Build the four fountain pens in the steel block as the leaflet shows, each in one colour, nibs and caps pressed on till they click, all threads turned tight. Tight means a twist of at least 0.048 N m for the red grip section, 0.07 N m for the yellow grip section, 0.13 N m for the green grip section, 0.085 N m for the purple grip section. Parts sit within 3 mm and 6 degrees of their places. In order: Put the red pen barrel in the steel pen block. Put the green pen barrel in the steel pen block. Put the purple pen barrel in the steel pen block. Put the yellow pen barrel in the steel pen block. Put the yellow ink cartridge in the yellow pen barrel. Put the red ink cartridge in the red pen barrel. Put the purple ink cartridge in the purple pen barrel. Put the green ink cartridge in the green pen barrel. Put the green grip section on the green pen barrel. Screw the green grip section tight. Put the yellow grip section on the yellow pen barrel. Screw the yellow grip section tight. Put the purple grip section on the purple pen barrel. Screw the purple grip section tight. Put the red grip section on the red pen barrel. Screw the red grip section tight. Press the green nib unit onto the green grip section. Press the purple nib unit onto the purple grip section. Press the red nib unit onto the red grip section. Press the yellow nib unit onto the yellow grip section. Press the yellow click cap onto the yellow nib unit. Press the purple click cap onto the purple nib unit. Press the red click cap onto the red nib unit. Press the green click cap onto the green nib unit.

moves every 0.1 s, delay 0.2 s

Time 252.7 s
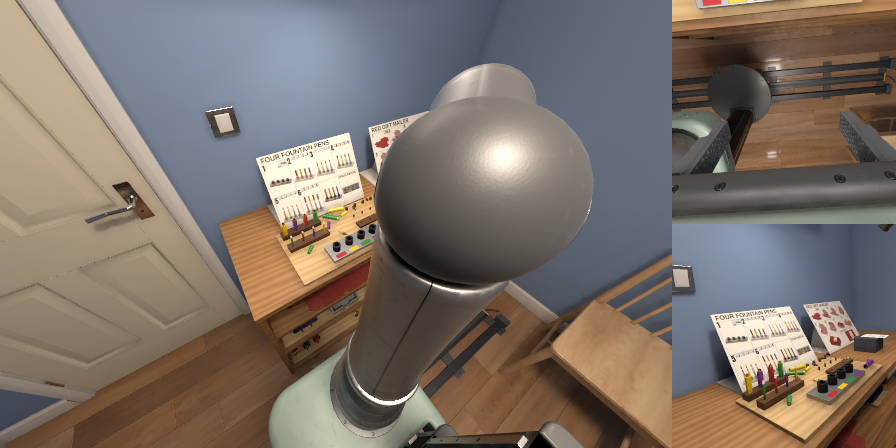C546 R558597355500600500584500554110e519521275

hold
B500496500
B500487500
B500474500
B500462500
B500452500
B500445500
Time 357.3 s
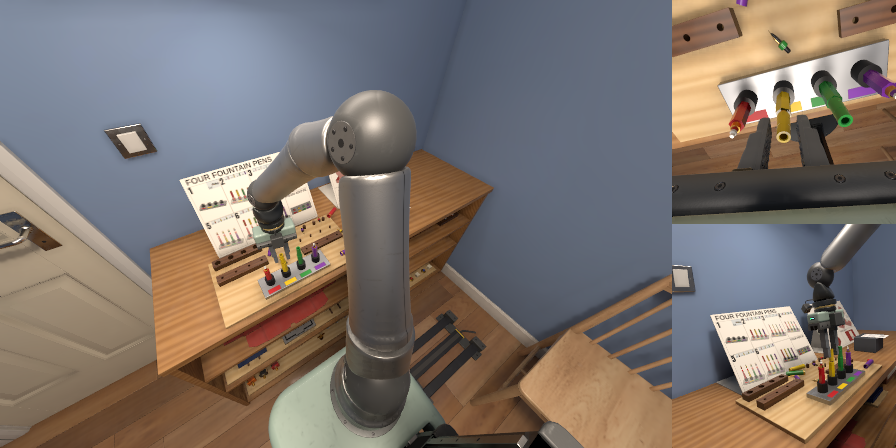C546 R458644352503600492591500540026e510529311

R500500501500471500500
hold
R500500500500499500500
hold
R500500500500500500485
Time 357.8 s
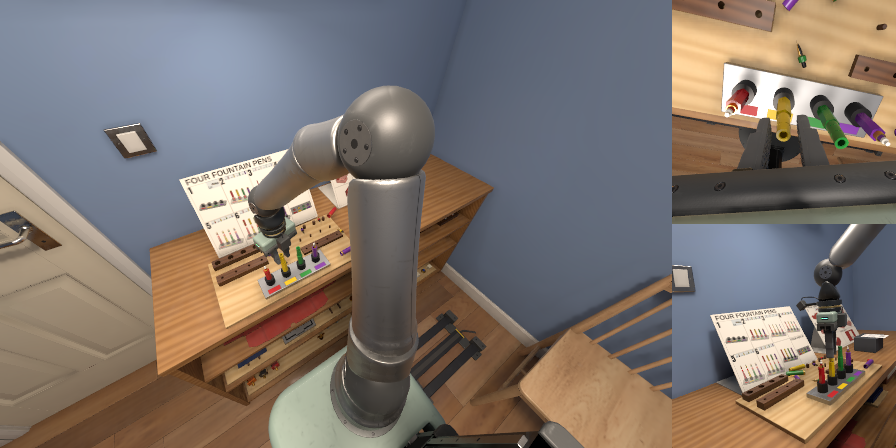C546 R458644352500600500565500576026e513528308

hold
hold
hold
R500500500500504500497
R500500500500523500500
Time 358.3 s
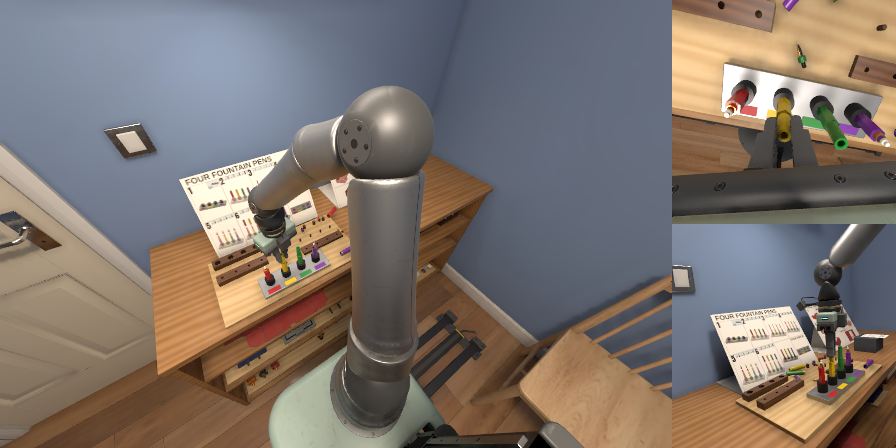C546 R458644352500600500565500576013e513528308

R499500500500544500500
R499500500500553500500
R500500500500555500500
R500500500500555500500e495499496
R500500500500554500500
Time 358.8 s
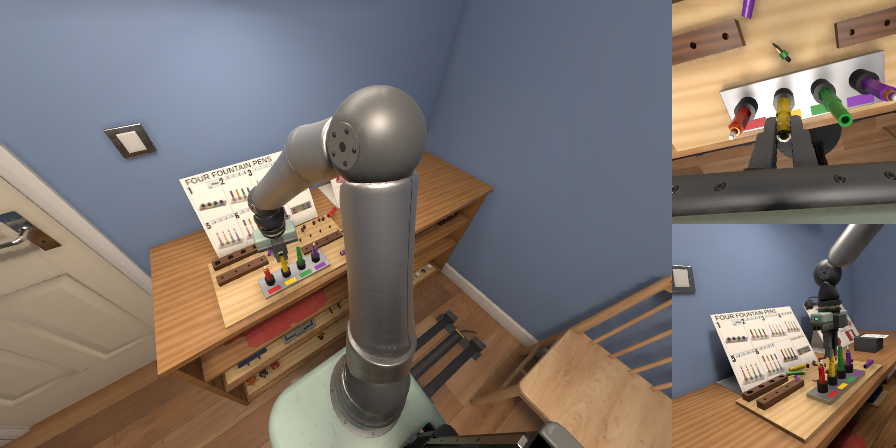C546 R458644352500600500598500520013e509527305

R500500500500554500500
R500500500500554500500
R500500500500555500500
R500500500500554500500
R500500500501554500500
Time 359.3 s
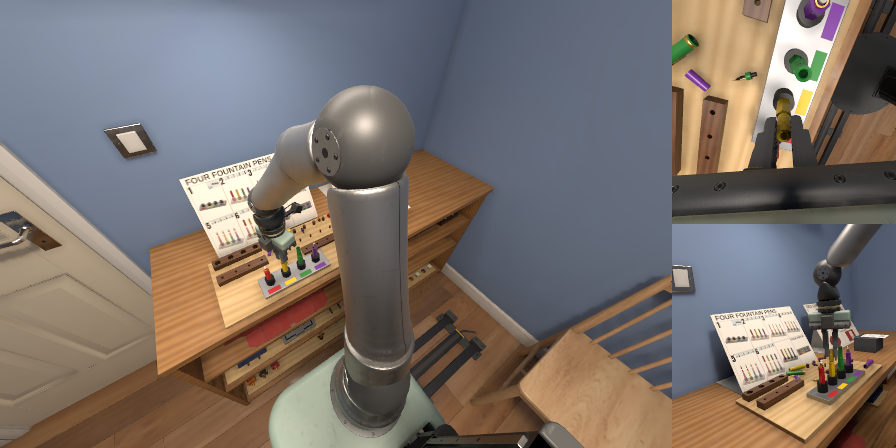C546 R458644352500600500566500425013e506526302

R500500500501555500500
R500500500500554500500
R500500500500550500500
R500500500500531500500
R500500500500511500500
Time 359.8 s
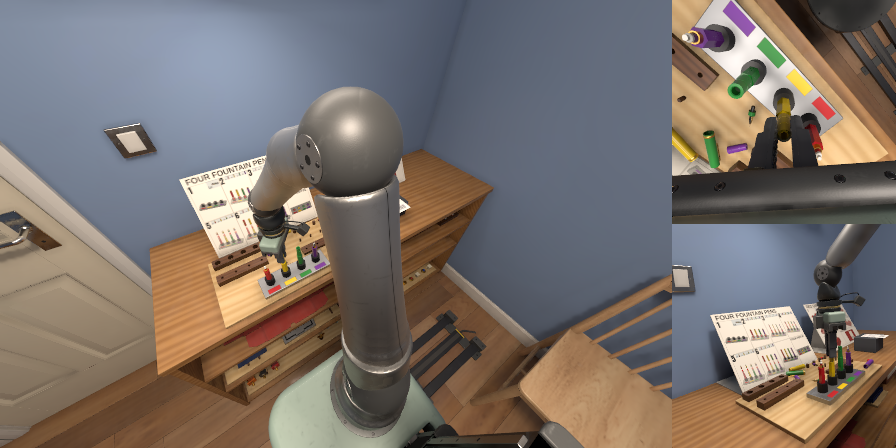C546 R458644352500600500470500405013e502526299

Re503500503
hold
hold
hold
R500500500500500500509
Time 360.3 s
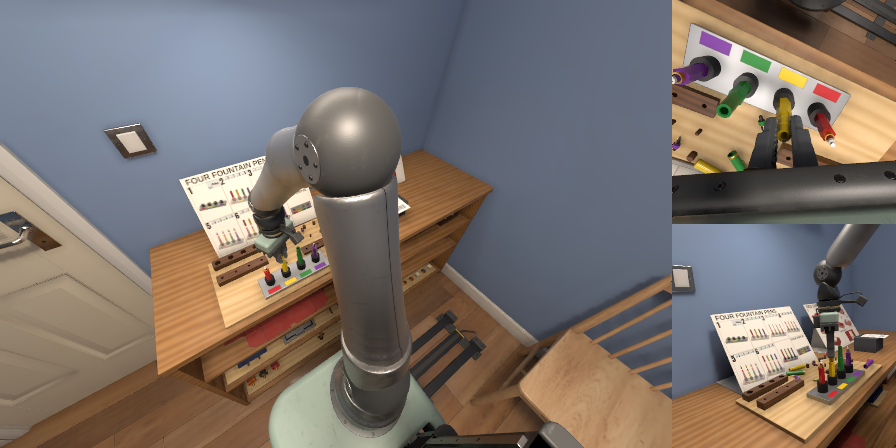C546 R458644352500600500452500412013e503526300

hold
hold
hold
R500500500500489500500
R500500500500467500500
R500500500500451500500
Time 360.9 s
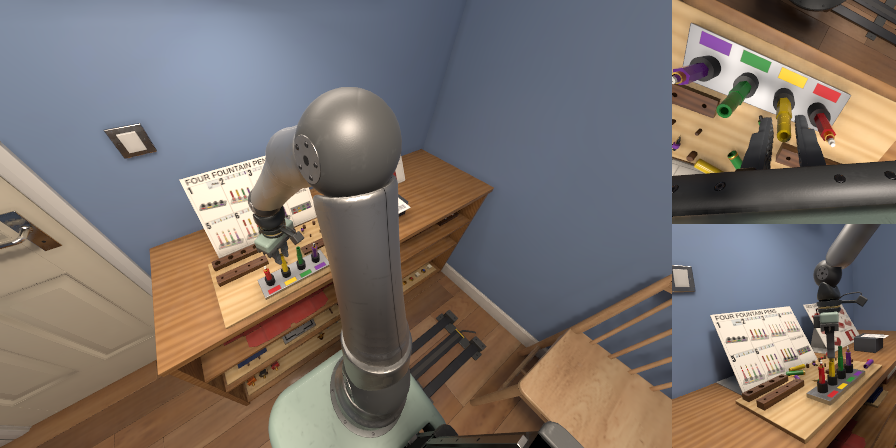C546 R458644352500600500454500411022e503526300

R500500500500447500500
R501500500500446500500
R501500500500445500500
R500500500500445500500
R500500500500446500500e508502507
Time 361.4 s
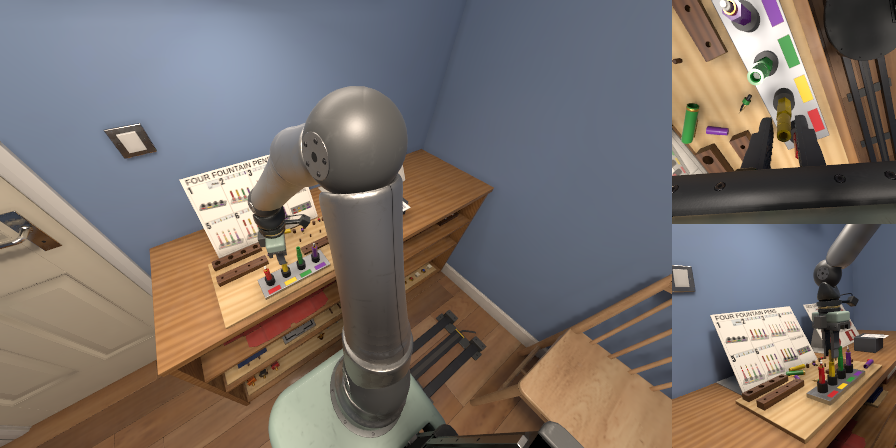C546 R458644352500600500535500406022e505526302

R500500500500446500500
R500500501500446500500
R499500500500445500500
R500500500500446500500
R500500500500446500500
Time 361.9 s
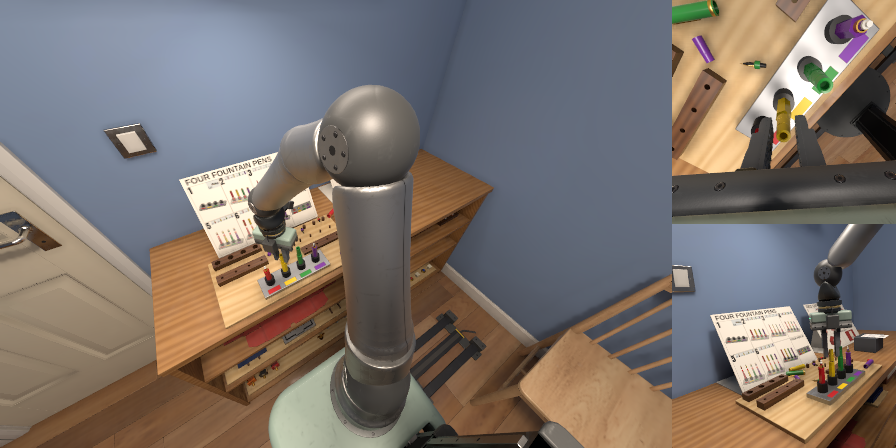C546 R458644352500600500600500494022e509527305

R500500500500445500500e510503510
R500500500500445500500
R501500500500446500500
R500500500500446500500
R500500500500446500500e513506513
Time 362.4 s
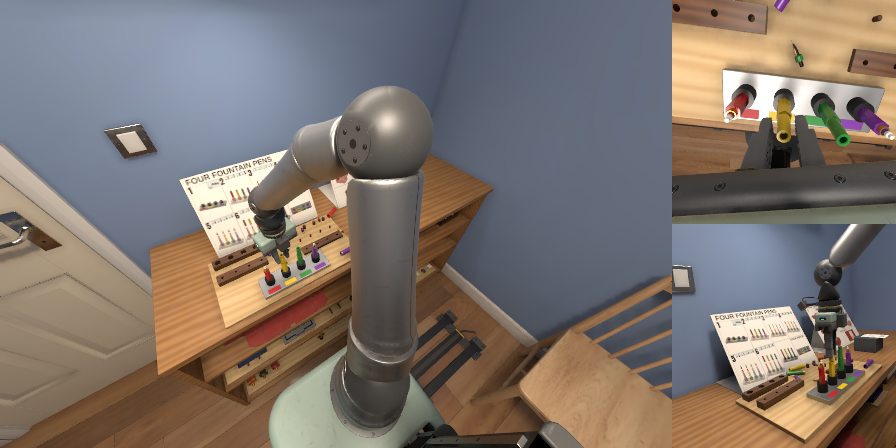C546 R458644352500600500555500583022e514528309

R500500500500445500500
R500500500500446500500
R500500500500446500500
R500501500500446500500e518511518
R500501500500446500500
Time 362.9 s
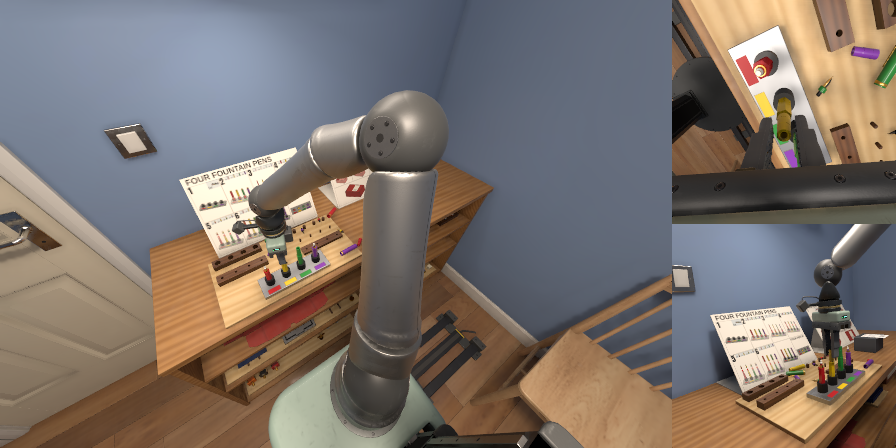C546 R458644352500600500465500594022e520531315

R500500500500445500500
R500500500500445500500
R500500500500446500500
R500500500500446500500e520521523
R500500500500446500500
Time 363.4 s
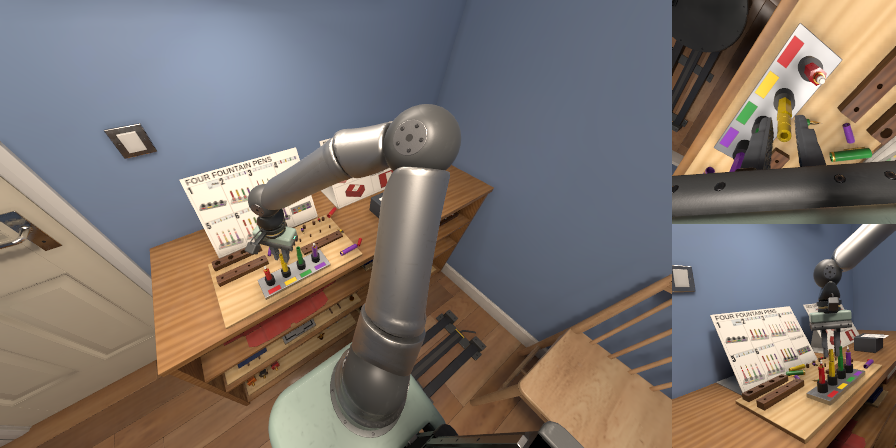C546 R458644352500600500400500506022e533540328

R500501500500446500500
R500500500500446500500
R500500500500457500500
R500500500500478500500
R500500499500494500488
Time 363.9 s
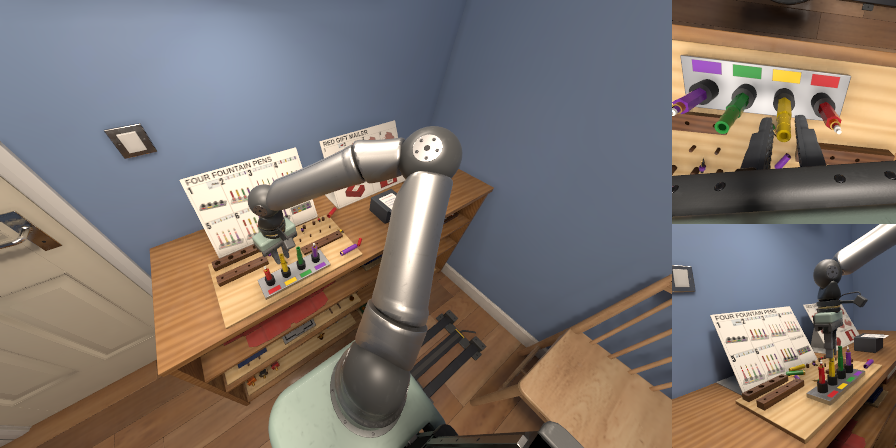C546 R458644352500600500443500418022e541552339

hold
hold
hold
R500501500500511500500
R500501500500533500500
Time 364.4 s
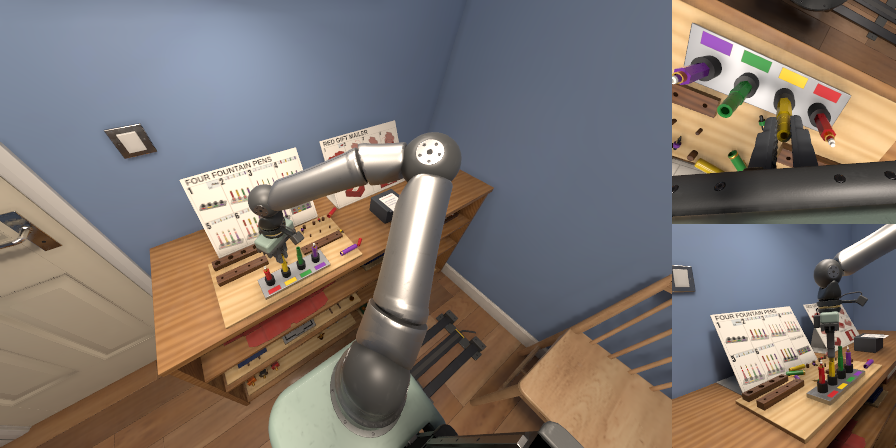C546 R458644352500600500452500412013e542553339

R500501500500549500500e488481484
R500501500500554500500
R500501500500555500500
R500501500500555500500
R500501500500554500500
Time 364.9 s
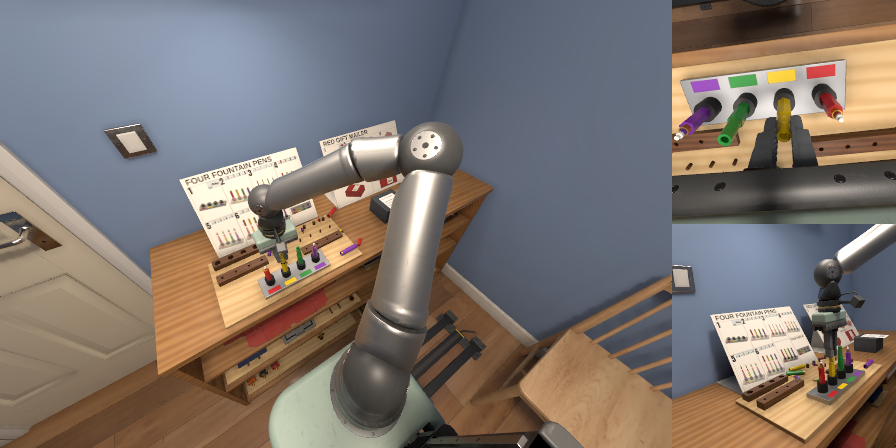C546 R458644352500600500409500458013e537545333

R500501500500554500500
R500501500500554500500
R500501500500554500500
R500501500500555500500
R500501500500555500500e484492486
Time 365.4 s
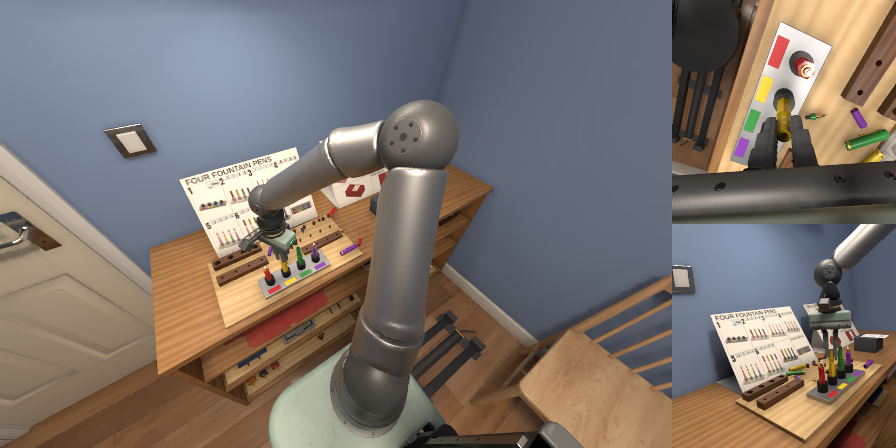C546 R458644352500600500425500566013e524533318

R500501500500554499500
R500501500500554499500
R500501500500554500500
R500501500500554500500
R500501500500554500500
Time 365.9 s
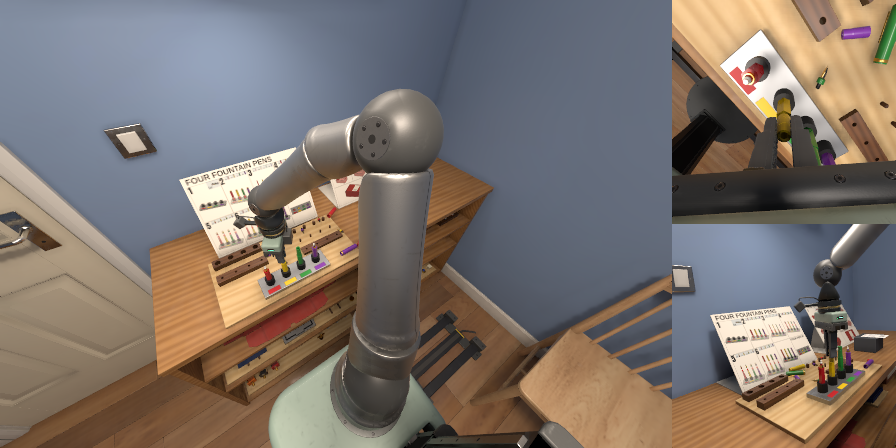C546 R458644352500600500509500600013e517529312

R500501500500555500500
R500501500500555500500e493499494
R500501500500554500500
R500501500500554500500
R500501500500554500500
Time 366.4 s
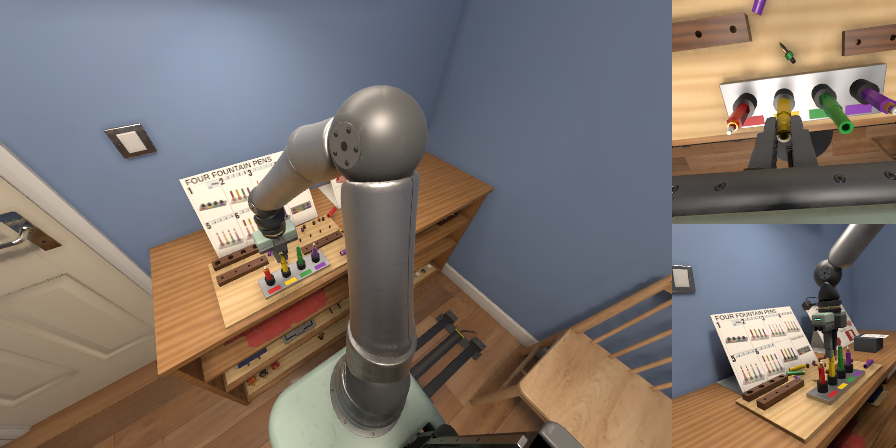C546 R458644352500600500595500532013e510527306

R500501500500554500500
R500501500500555500500
R500501500500555500500
R500501500500554500500
R500501500500554500500e497499498
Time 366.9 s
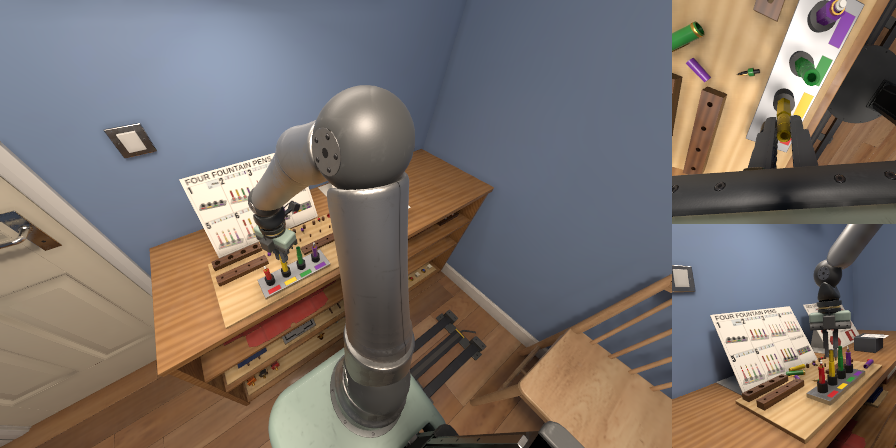C546 R458644352500600500575500434013e506526302

R500501500500554500500
R500501500500554500500
R500501500500555500500
R500501500500544500500
R500501500500522500500
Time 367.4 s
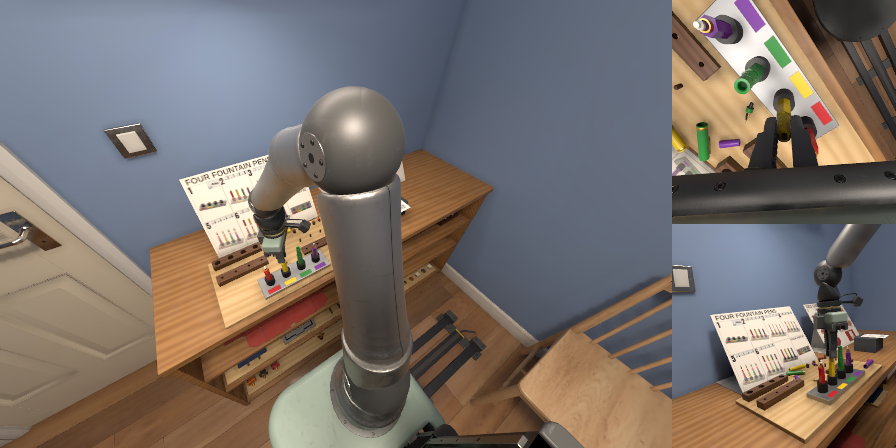C546 R458644352500600500481500402013e503526300

hold
hold
R500500500500499500509
hold
hold
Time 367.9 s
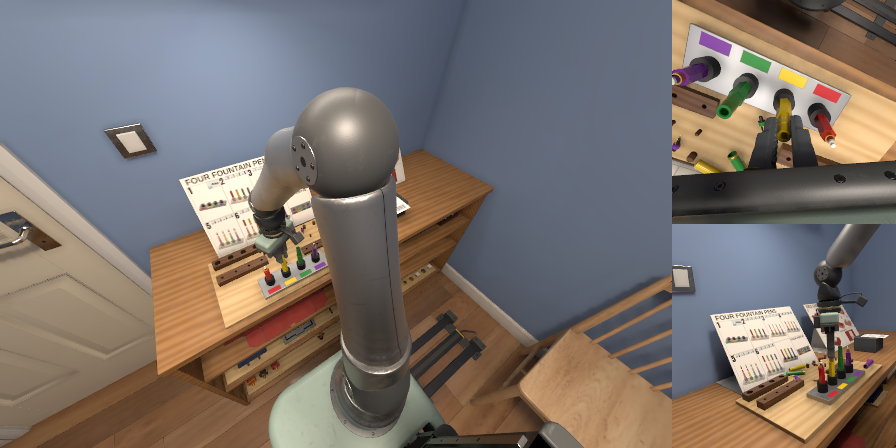C546 R458644352500600500452500412013e502526300

hold
R500501500500497500500
R500501500500479500500
R500500500500458500500
R500499500500448500500
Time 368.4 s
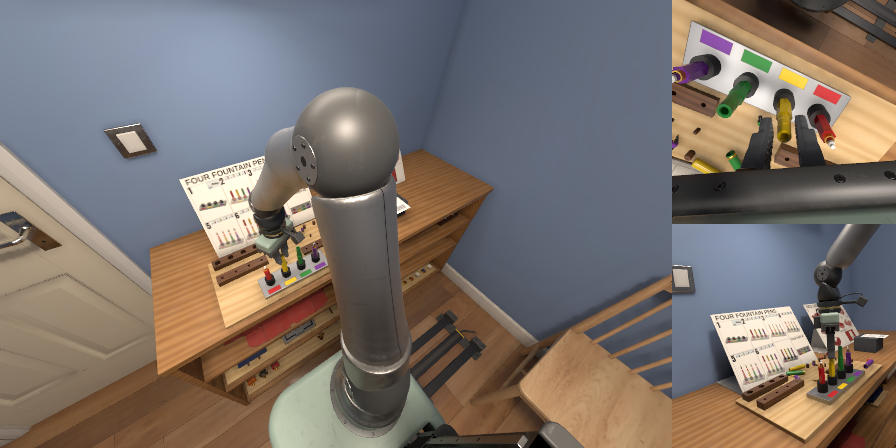C546 R458645352500600500465500406022e503526300

R500500500500446500500
R500500500500445500500e508501506
R500500500500445500500
R500500500500446500500
R499500500500446500500
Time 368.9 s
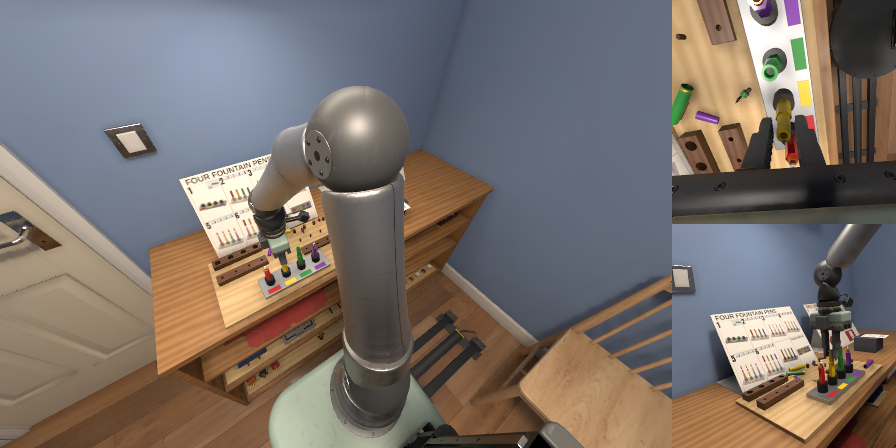C546 R458644352500600500562500422022e506526302

R500500500500446500500
R500500500500446500500
R500500500500446500500e509502509
R500500500500446500500
R501500501500446500500
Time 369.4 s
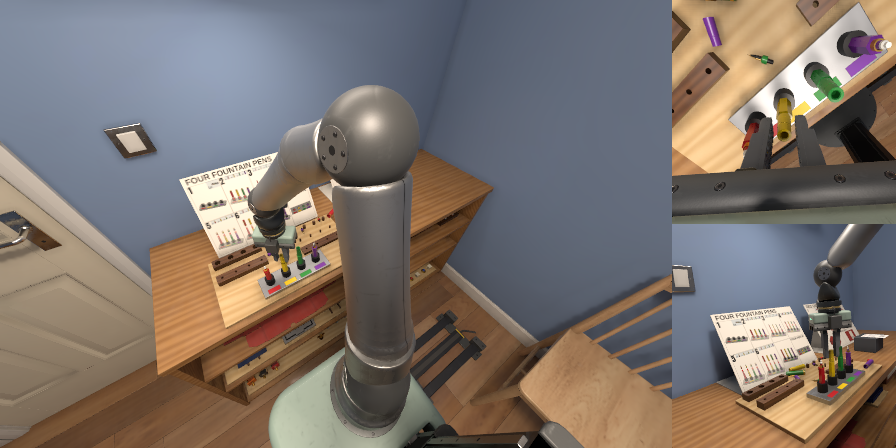C546 R458644352500600500599500515022e510527306

R500501500500445500500
R500501500500446500500
R500500500500446500500e512504511
R500500500500445500500
R501500500500445500500
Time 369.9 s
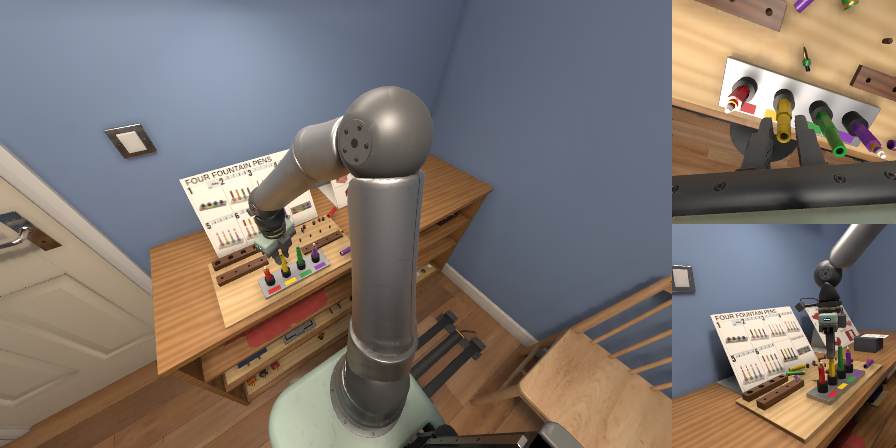C546 R458645352500600500547500588022e513528309

R500500500500446500500
R500500500500446500500e516509515
R500500500500446500500
R500500500500446500500
R500500500500446500500
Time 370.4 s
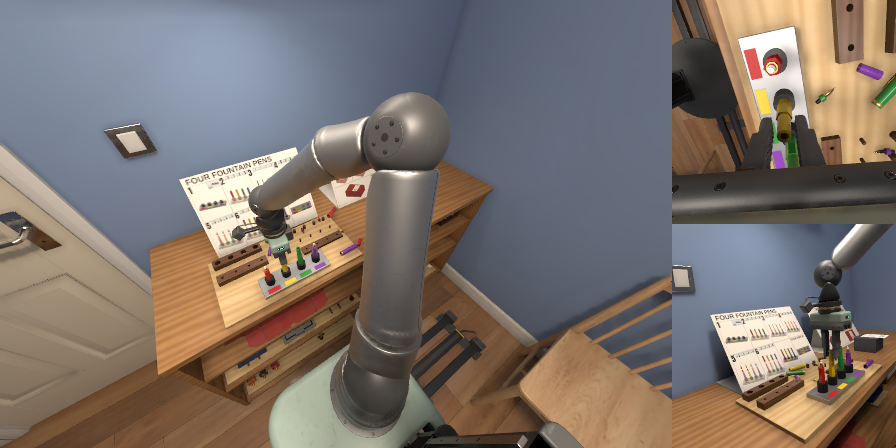C546 R458644352500600500438500578022e523532318

R500500501500446500500e520516521
R500500500500446500500
R500500500500446500500
R500500500500446500500
R500501500500446500500
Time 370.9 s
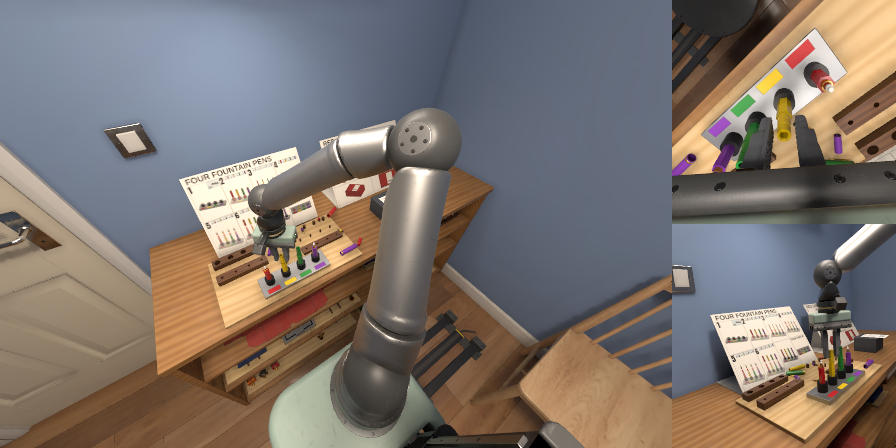C546 R458644352500600500401500486022e533541329

R500501500500446500500e518525524
R500500500500448500500
R500500500500466500500
R500500499500488500488
hold
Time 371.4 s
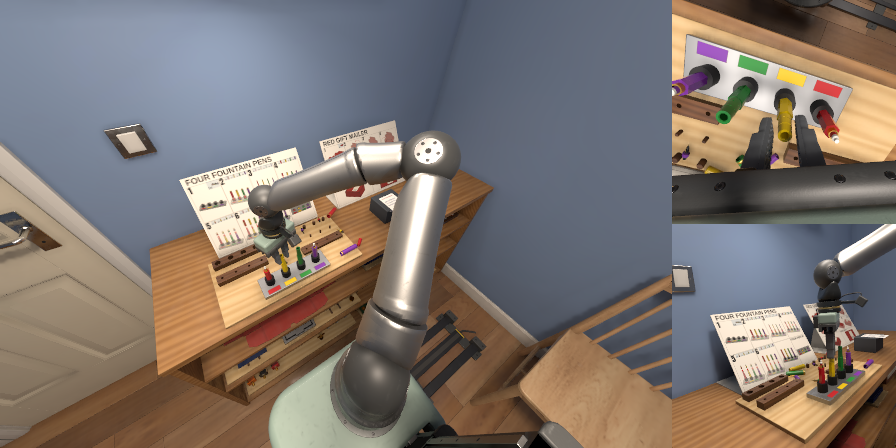C546 R458645352500600500451500413022e541553339

hold
hold
R500501500500503500500
R500501500500521500500
R500501500500543500500
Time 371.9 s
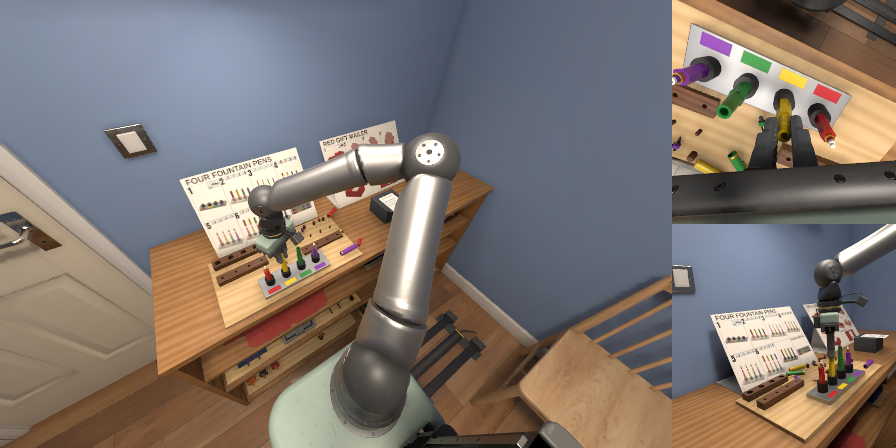C546 R458645352500600500452500412013e542553340

R500501500500553500500
R500501500500554500500
R500501500500555500500
R500501500500555500500
R500501500500554500500
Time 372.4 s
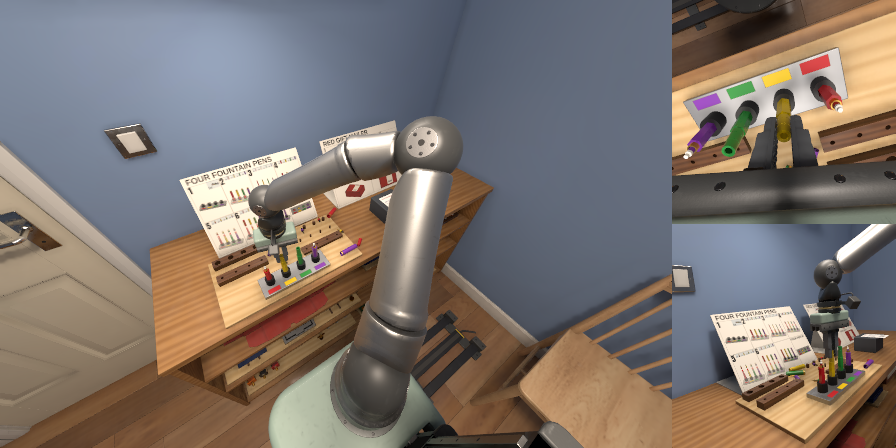C546 R458645352500600500402500478013e535543331

R500501500500554499500e481486481
R500501500500554499500
R500501500500554500500
R500501500500555500500
R500501500500555500500
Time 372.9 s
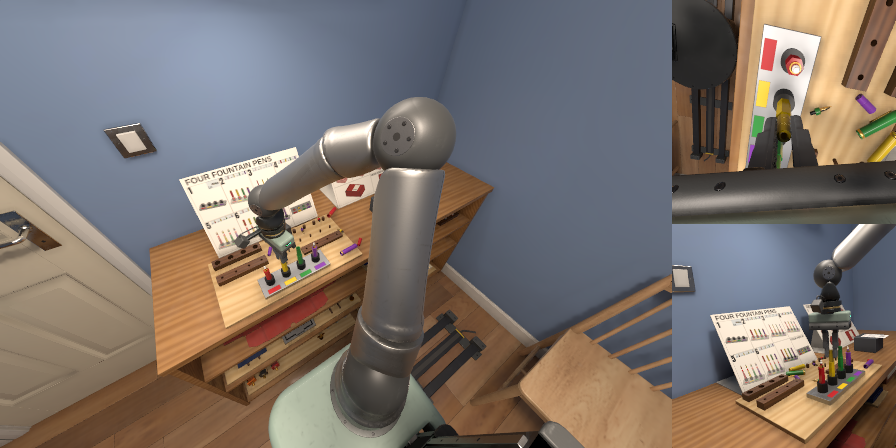C546 R458644352500600500432500573013e525534320

R500501500500554500500e486494489
R500501500500554499500
R500501500500554500500
R500501500500554500500
R500501500500554500500
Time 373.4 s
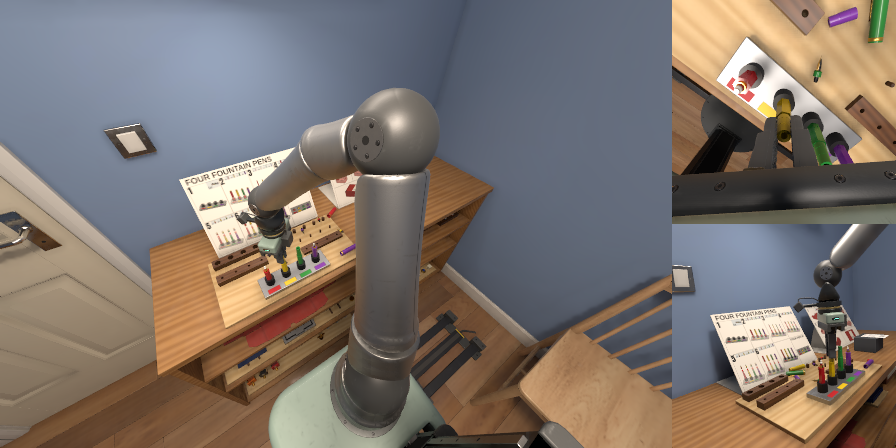C546 R458645352500600500540500592013e514528310

R500501500500554500500
R500501500500555500500
R500501500500555500500e494499496
R500501500500554500500
R500501500500554500500
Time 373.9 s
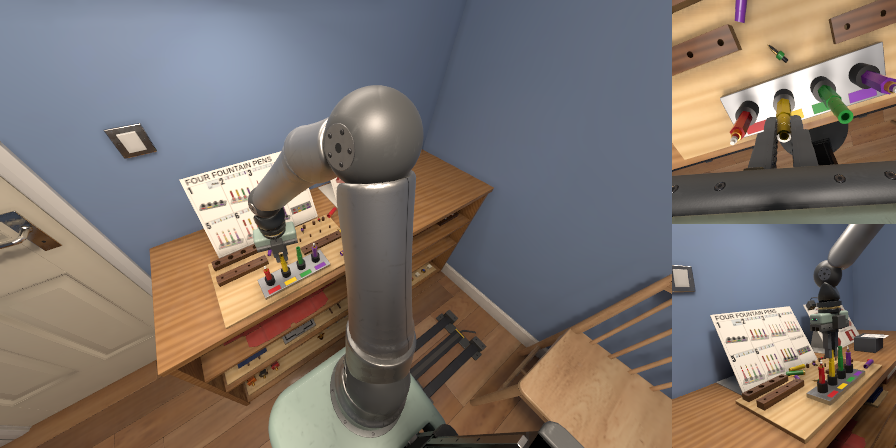C546 R458645352500600500598500522013e510527306

R500501500500554500500
R500501500500554500500
R500501500500555500500
R500501500500555500500
R500501500500554500500
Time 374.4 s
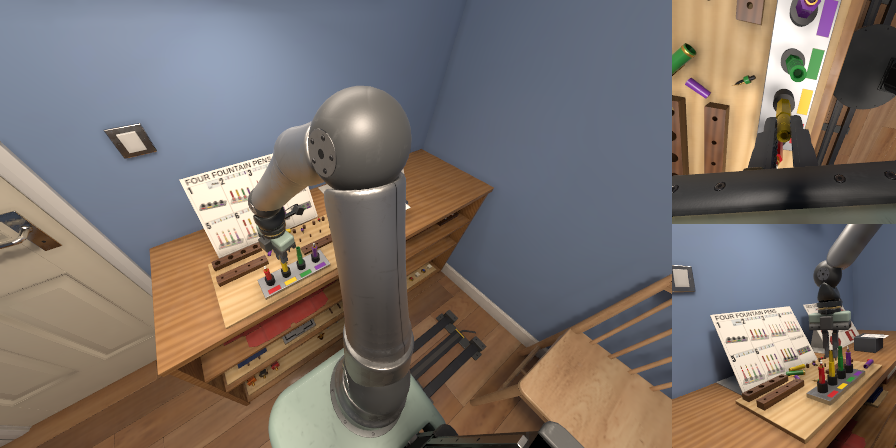C546 R458645352500600500560500420013e505526302

R500501500500554500500
R500501500500554500500e497500498
R500501500500552500500
R500501500500533500500
R500501500500512500500
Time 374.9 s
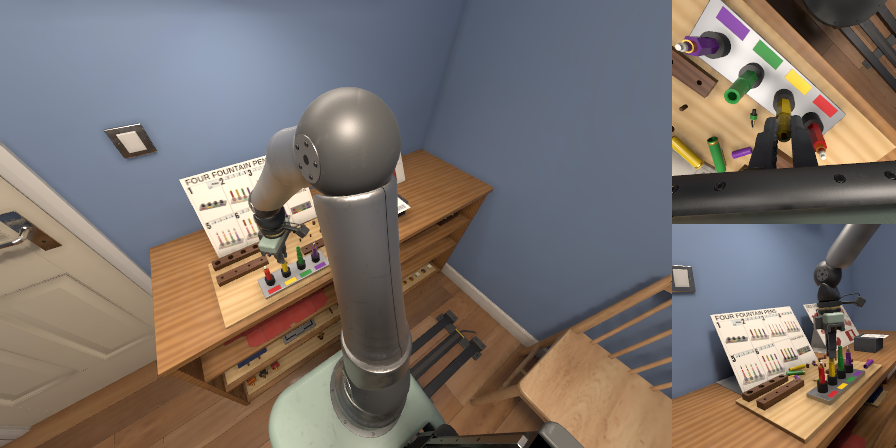C546 R458645352500600500462500408013e502526300

hold
hold
R500501500500499500509
hold
hold
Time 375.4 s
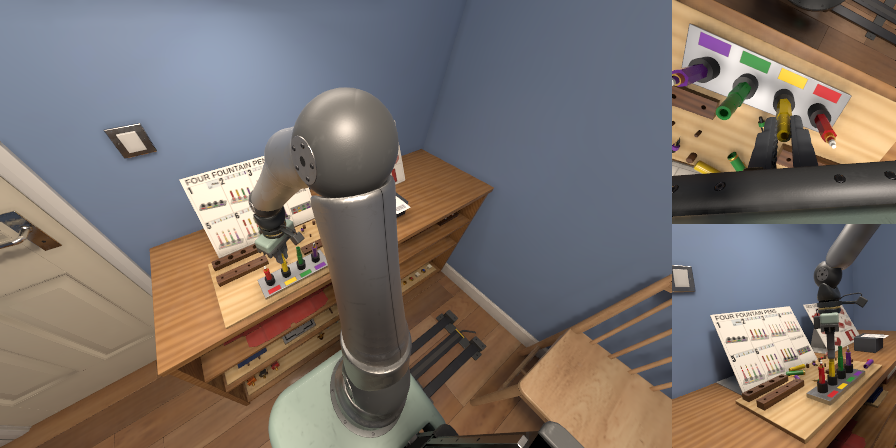C546 R458645352500600500452500412022e502526300

hold
R500500500501497500500
R500500500501479500500
R499499500500457500500
R500500500500447500500
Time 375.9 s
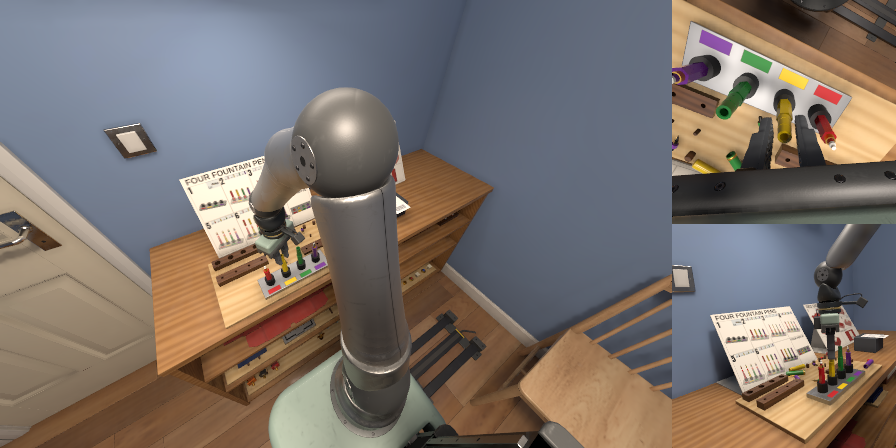C546 R458645352500600500465500406022e503526300

R500500500500446500500
R500500500500446500500
R500500500500446500500e508501507
R500500500500445500500
R500500500500445500500
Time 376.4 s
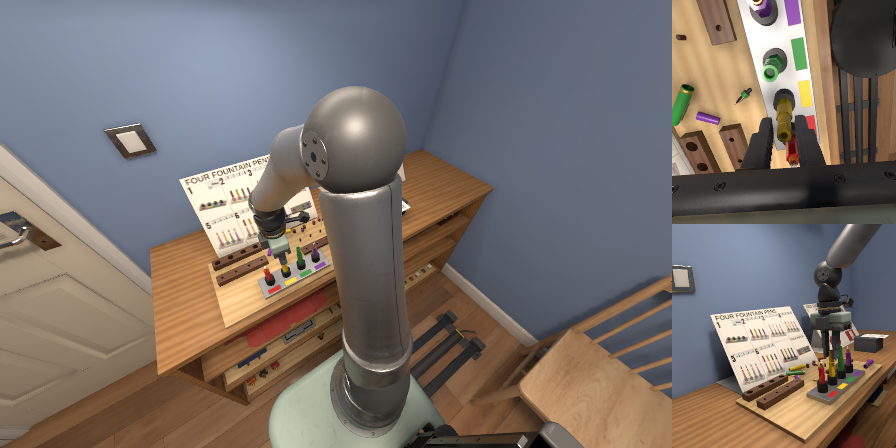C546 R458645352500600500562500422022e506526303

R500500500500446500500
R501500500500446500500
R500501500500445499500
R500501500500446499500e509503509
R500500500500446500500
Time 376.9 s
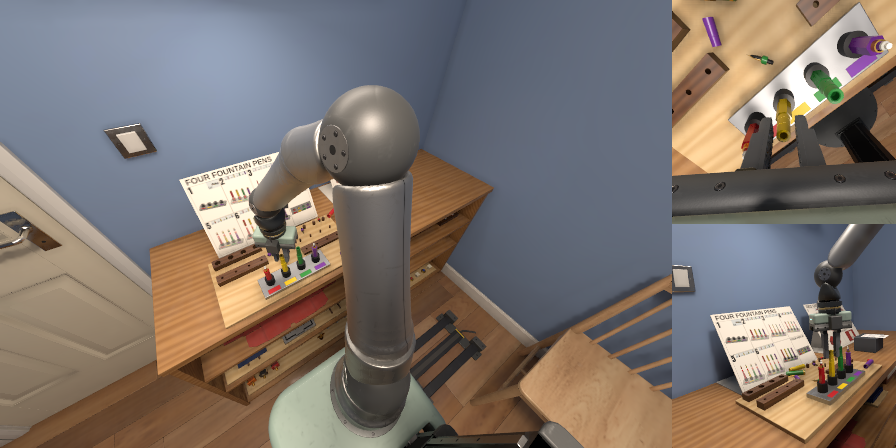C546 R458645352500600500599500515022e509527305

R500499500500446500500
R500500500500446500500
R500500501500446500500
R500500500500445500500e514505513
R500500500500445500500
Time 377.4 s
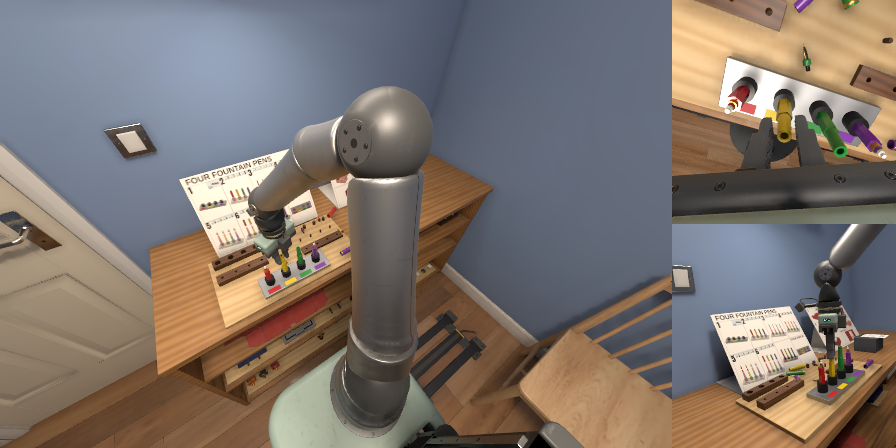C546 R458645352500600500537500593022e514528310

R501500500500446500500
R500500500500446500500
R500501500500446500500
R500501500500446500500e519512519
R500500500500445500500
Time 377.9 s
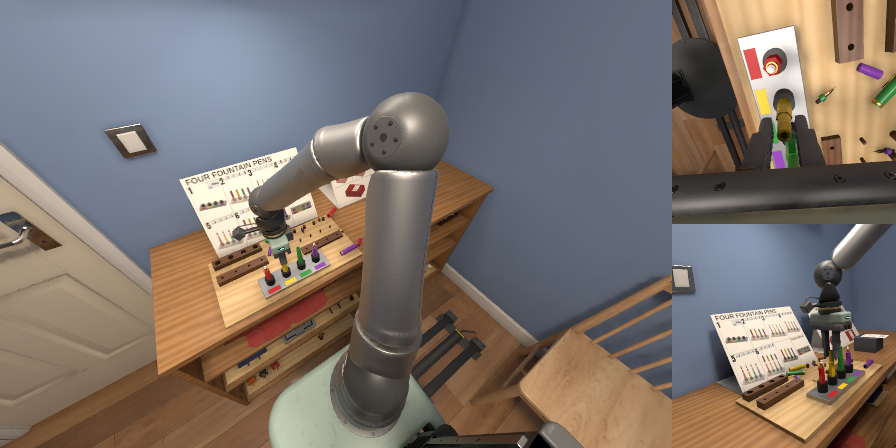C546 R458645352500600500438500579022e522532317

R500500501500448500500
R500500500500467500500
R500500500500488500486
hold
hold
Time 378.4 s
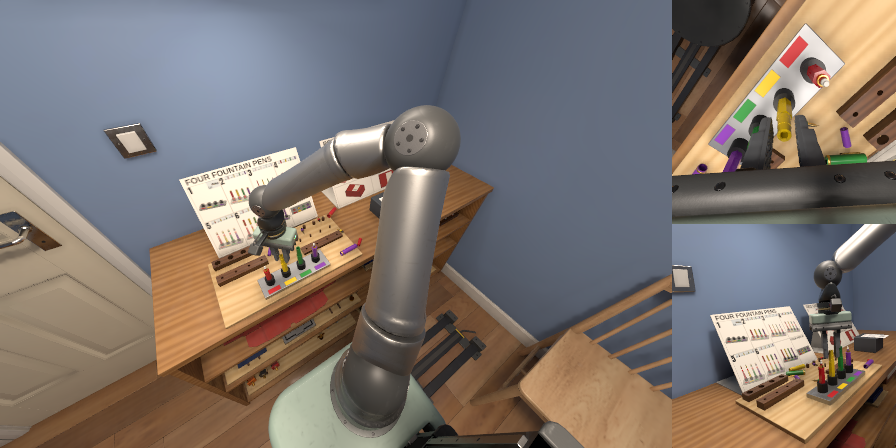C546 R458645352500600500402500518022e530538325

hold
R499500500500503500500
R499500500500521500495
R500500500500543500500
R500500499500552500500
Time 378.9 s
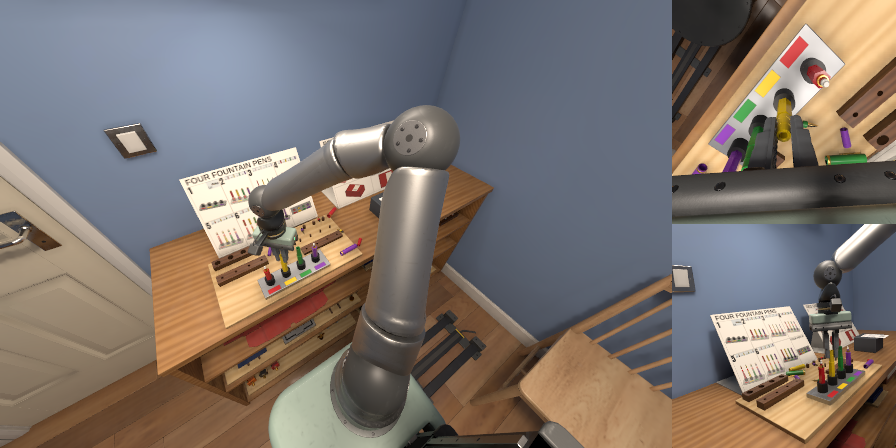C546 R458645352500600500405500531013e528537324

R500500500500554500500e483489483
R500500500500554500500
R500500500500554500500
R500500500500555500500
R500500500500554500500
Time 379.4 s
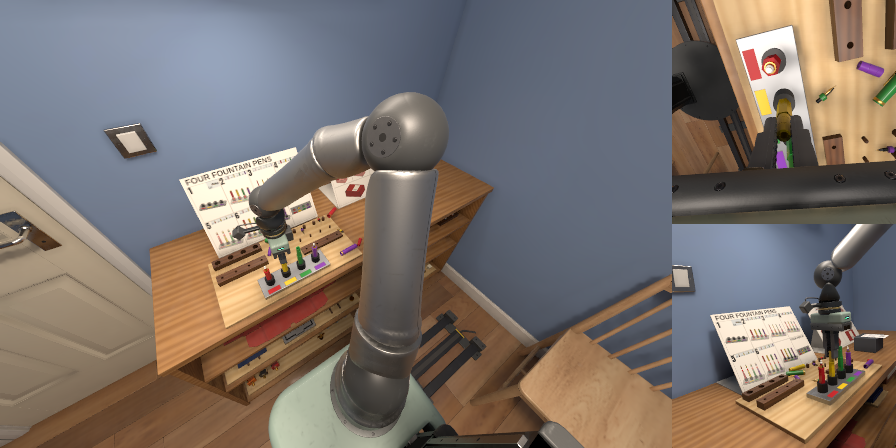C546 R458645352500600500468500595013e521531316

R500500500500554500500e489496491
R500500500500554499500
R500500500500554499500
R500500500500554500500
R500500500500555500500
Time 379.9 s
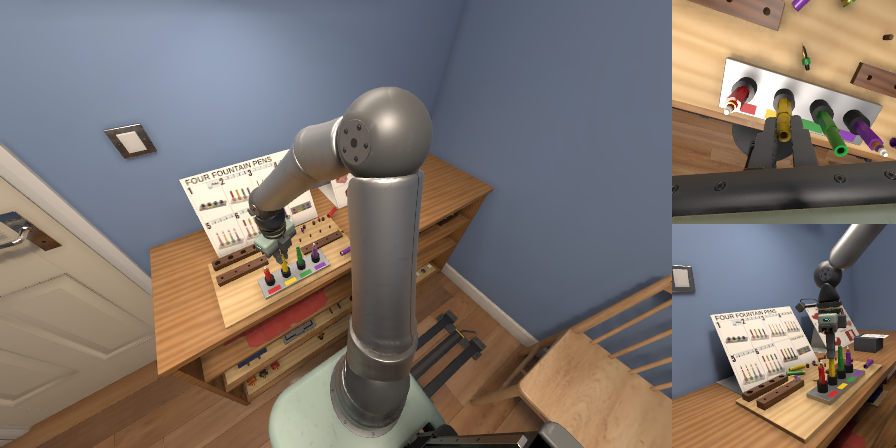C546 R458645352500600500566500575013e513528309

R500500500500555500500
R500500500500554500500
R500500500500554500500
R500500500500554499500e496500497
R500500500500555500500
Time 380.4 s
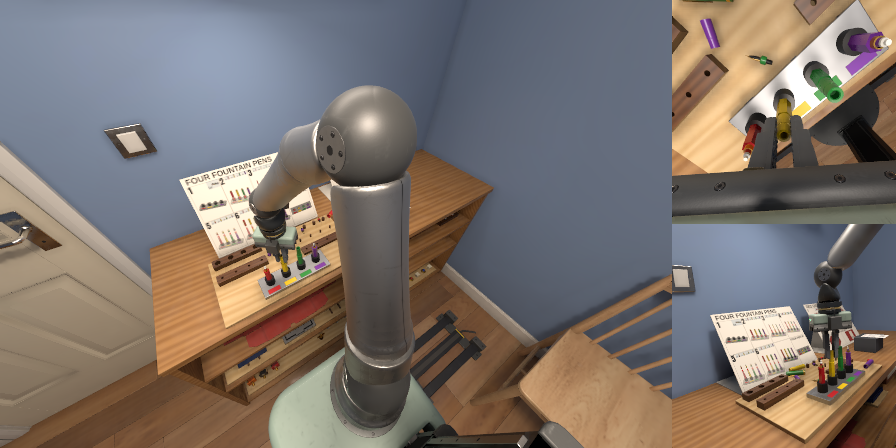C546 R458645352500600500596500471013e507527304

R500500501500555500500
R500500500500555500500
R500500500500555500500
R500500500500555500500
R500500500500555500500
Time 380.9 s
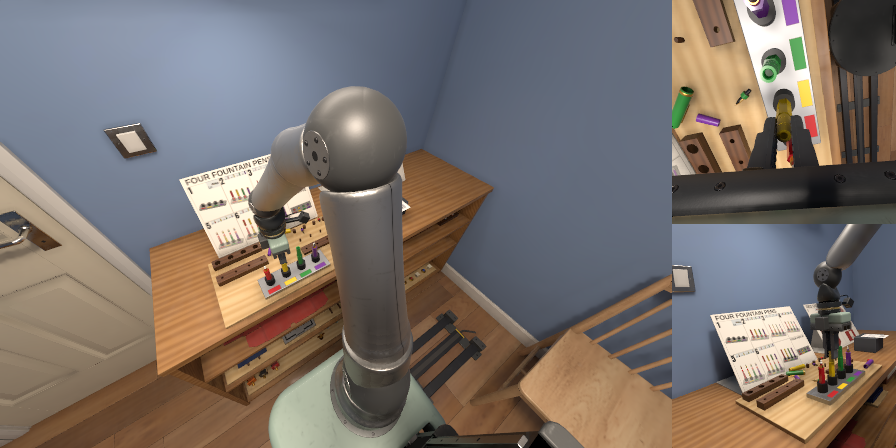C546 R458645352500600500523500403013e504526302

R500500500500552500500
R500500500500534500500
R500500500500513500500
hold
hold
